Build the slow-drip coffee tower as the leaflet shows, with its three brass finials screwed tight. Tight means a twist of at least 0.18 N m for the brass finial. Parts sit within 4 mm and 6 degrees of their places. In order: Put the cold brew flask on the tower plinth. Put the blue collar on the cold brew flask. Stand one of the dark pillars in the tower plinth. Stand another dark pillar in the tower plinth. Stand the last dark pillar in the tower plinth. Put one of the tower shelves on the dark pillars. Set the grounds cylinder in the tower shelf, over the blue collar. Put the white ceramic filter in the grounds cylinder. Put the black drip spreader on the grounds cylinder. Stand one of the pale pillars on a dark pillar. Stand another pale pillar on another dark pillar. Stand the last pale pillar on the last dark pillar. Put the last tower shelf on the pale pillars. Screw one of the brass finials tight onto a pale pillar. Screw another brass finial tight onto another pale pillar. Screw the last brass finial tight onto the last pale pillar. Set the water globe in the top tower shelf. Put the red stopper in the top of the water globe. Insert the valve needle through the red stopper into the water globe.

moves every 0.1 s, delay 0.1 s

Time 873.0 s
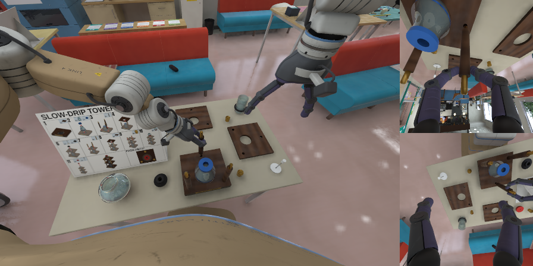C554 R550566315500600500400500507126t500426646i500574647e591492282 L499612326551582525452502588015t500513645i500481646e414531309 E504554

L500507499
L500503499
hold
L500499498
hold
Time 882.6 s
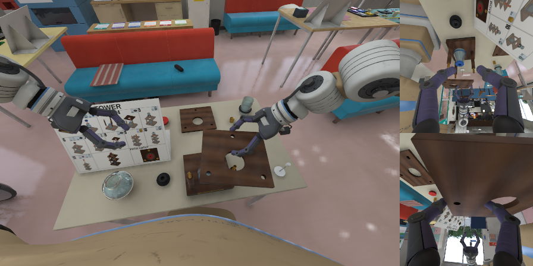C554 R527595311443582504493500400072t500454646i500543646e613516283 L442583309557582506490500600040t500528646i500472647e362525266 E504554

B508504562
B507503555
B505502541
B503501522
L502498498500500500500
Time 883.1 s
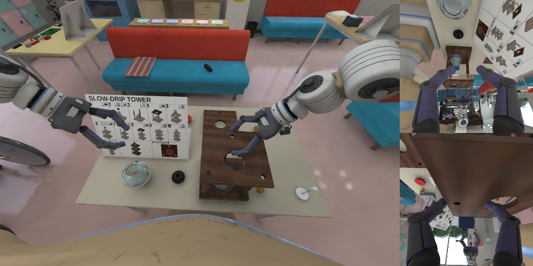C554 R527595311443582504493500400072t500454646i500543646e613516283 L442583309557582506490500600040t500528646i500472647e363525265 E504554

hold
hold
hold
R502507500
R503514502
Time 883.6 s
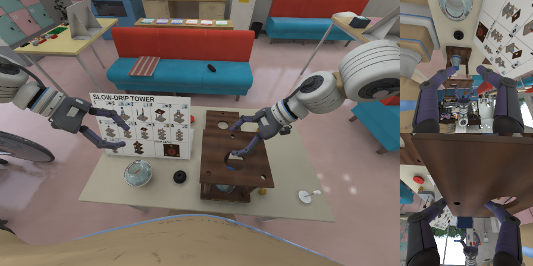C554 R527595311443582504493500400072t500454646i500543646e613516283 L442583309557582506490500600040t500528646i500472647e363525265 E504554

R503515501
R502511500
R501505499
hold
hold
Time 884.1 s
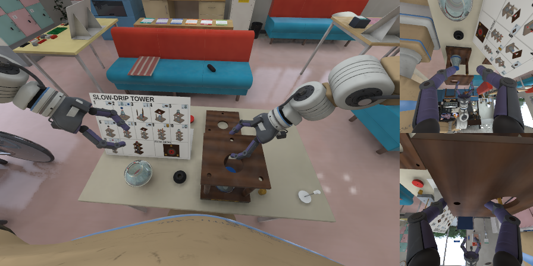C554 R528601312443582504493500400072t500454646i500543646e613520284 L442583309557582506490500600040t500528646i500472647e363525265 E504554

hold
R501503498
R501507498
R501508498499500501500
R501507499
R501507499
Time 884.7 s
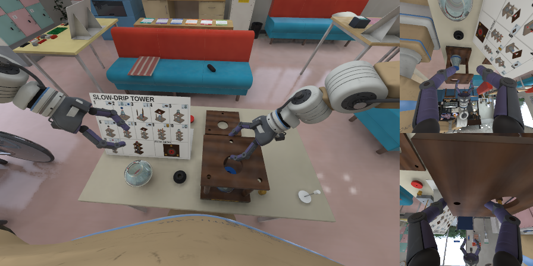C554 R528604312443582503493500400072t500454646i500543646e613522285 L442583309557582506490500600040t500528646i500472647e363525265 E504554

R500506499
hold
hold
R501498498
hold
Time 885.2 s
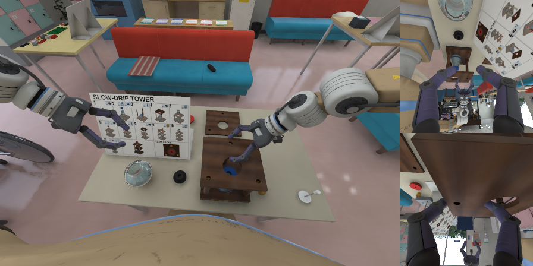C554 R528607312442582503493499400072t500454646i500543646e613525286 L442583309557582506490500600040t500528646i500472647e363525265 E504554

R501499499
R501503499
R501507499
R501509499
R501510499
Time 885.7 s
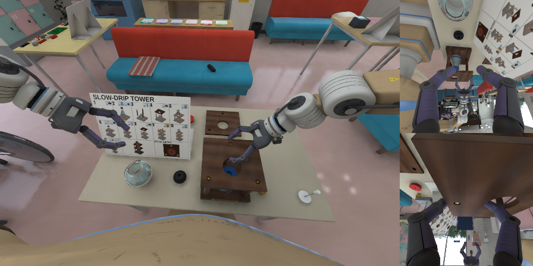C554 R528609312442582503493499400072t500454646i500543646e612526286 L442583309557582506490500600040t500528646i500472647e363525265 E504554

R501509499
R501508498
R501504498
R501501499
hold
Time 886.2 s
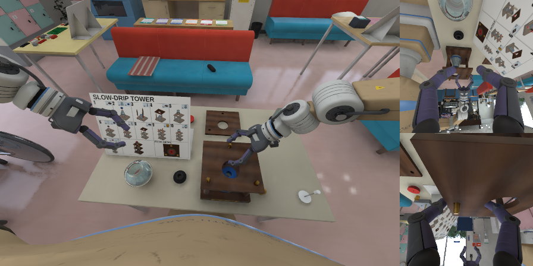C554 R528613312442582503493499400072t500454646i500543646e612529287 L442583309557582506490500600040t500528646i500472647e363525265 E504554

hold
Rt500520498i500471495
R501499499t500507500i500490500
Rt500499500i500501500
Rt500497500i500503500
Rt500495500i500504500
Rt500489500i500511500
Rt500493500
